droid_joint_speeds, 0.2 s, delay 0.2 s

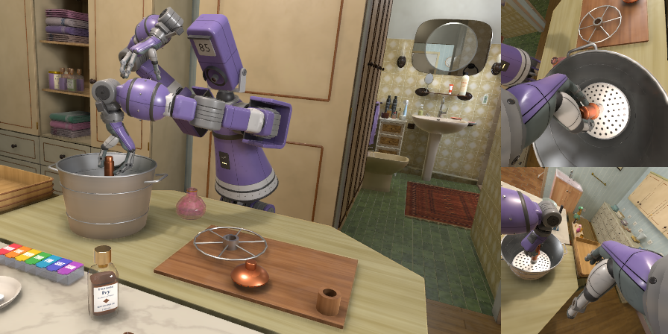R joints 158 42 -75 113 -76 115 -95, 344 -135 444, 0 0 -100, 97 -25 0, 96, tips 15 -12 123, 21 106 124, 4 106 125, -13 107 122. L joints 119 8 -88 59 99 -107 -162, 559 14 183, 37 -25 -89, 74 -51 45, 30, tips 15 -23 124, 21 -68 125, 4 -68 124, -12 -64 121. Torso joints 475. Base. Camera 1160 1014 505, -76 -60 -25, -63 77 9

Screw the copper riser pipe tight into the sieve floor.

[0.00, 0.00, 0.00, 0.00, 0.00, 0.00, 0.01, 0.00, 0.000, 0.000, 0.000, 0.000, 0.000, 0.000, 0.000, 0.000, 0.000, 0.000, 0.000, 0.000, 0.00, 0.01, 0.00, 0.01, 0.00, 0.00, 0.01, 0.62, 0.000, 0.000, 0.000, 0.000, -0.007, -0.001, 0.000, 0.000, 0.000, 0.000, 0.000, 0.000, 0.000, 0.000, 0.000, 0.00]
